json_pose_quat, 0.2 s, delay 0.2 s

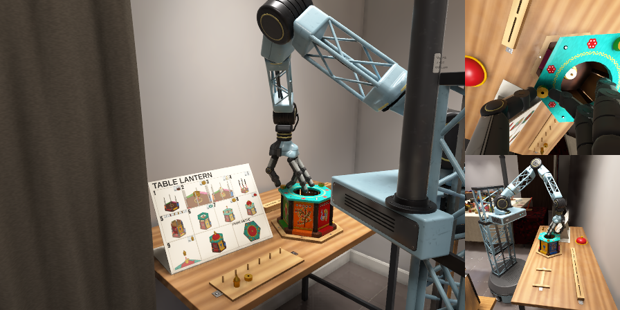R 621 165 982, 0 1 -100, -68 -73 0, 21, tips 0 -23 175, 30 108 170, 0 22 178, -30 98 175. Base. Camera -551 699 1377, 94 -26 -21, -27 -96 -2
{"arm": {"position": [0.621, 0.165, 0.982], "rotation": [0.002, -0.931, 0.365, 0.001], "gripper": 0.021, "thumb": [0.000, -0.023, 0.175], "index": [0.030, 0.108, 0.170], "middle": [0.000, 0.022, 0.178], "ring": [-0.030, 0.098, 0.175]}, "base": [0.000, 0.000, 0.000]}

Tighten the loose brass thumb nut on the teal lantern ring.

{"arm": {"position": [0.621, 0.165, 0.983], "rotation": [0.001, -1.000, -0.022, 0.001], "gripper": 0.027, "thumb": [0.000, -0.026, 0.175], "middle": [0.000, 0.023, 0.177], "ring": [-0.030, 0.098, 0.176]}}
